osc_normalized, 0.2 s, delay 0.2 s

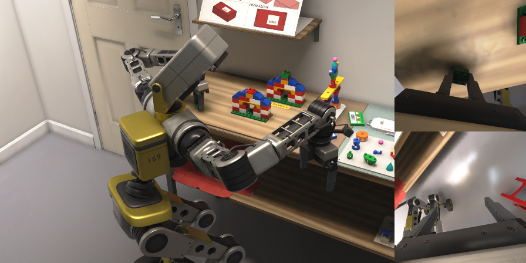R 292 -447 159, 0 0 -100, 0 -100 0, 110. L 280 300 32, 0 0 -100, 0 -100 0, 31. Base. Camera -455 -1324 1074, 34 76 -55, 89 -45 -8

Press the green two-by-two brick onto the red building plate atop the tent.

[0.000, 0.000, 0.000, 0.000, 0.000, 0.000, -1.00, 0.145, -0.134, 0.156, -0.001, -0.003, -0.241, 1.00, 0.000, 0.000, 0.000]
